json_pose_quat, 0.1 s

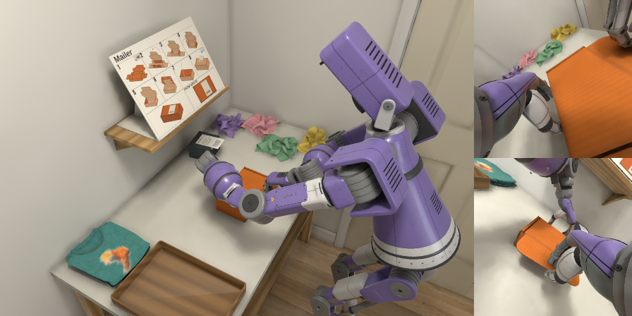R 381 74 862, 13 1 -99, 99 9 14, 12, tips 15 31 124, 21 59 126, 4 57 125, -13 58 122. L 577 101 833, 0 -3 -100, -13 99 -3, 60, tips 15 -9 125, 20 -85 125, 4 -84 126, -12 -85 122. Base. Camera -99 953 1875, 46 -62 -64, -80 -60 1
{"right": {"position": [0.381, 0.074, 0.862], "rotation": [0.047, 0.671, 0.738, 0.049], "gripper": 0.012, "thumb": [0.015, 0.031, 0.124], "index": [0.021, 0.059, 0.126], "middle": [0.004, 0.057, 0.125], "ring": [-0.013, 0.058, 0.122]}, "left": {"position": [0.577, 0.101, 0.833], "rotation": [0.001, 0.067, -0.998, 0.017], "gripper": 0.060, "thumb": [0.015, -0.009, 0.125], "index": [0.020, -0.085, 0.125], "middle": [0.004, -0.084, 0.126], "ring": [-0.012, -0.085, 0.122]}, "base": [0.000, 0.000, 0.000]}

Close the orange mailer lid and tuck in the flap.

{"right": {"position": [0.381, 0.074, 0.855], "rotation": [0.082, 0.668, 0.734, 0.087], "gripper": 0.007, "thumb": [0.015, 0.035, 0.124], "index": [0.021, 0.057, 0.126]}, "left": {"index": [0.021, -0.085, 0.126]}}
